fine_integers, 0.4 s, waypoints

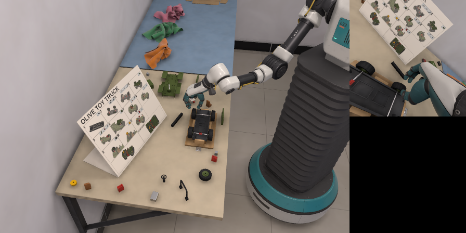R 604 -313 871, -1 1 -100, 70 -72 -1, 28, tips 16 26 124, 24 68 125, 6 68 125, -10 40 66, -21 39 60. Base. Camera 1304 543 1877, -40 -59 -70, -82 57 -1
60358,-31288,87077,-29005,-11764,72,2758,1554,2553,12412,2411,6822,12545,636,6800,12536,-997,4000,6550,-2110,3945,5977,0,0,0

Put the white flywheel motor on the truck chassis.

59114,-33128,87458,-28783,-12259,99,3740,1454,2053,12412,2411,7323,12545,636,7300,12536,-1001,4013,6562,-2080,3943,5983,3,6,-5
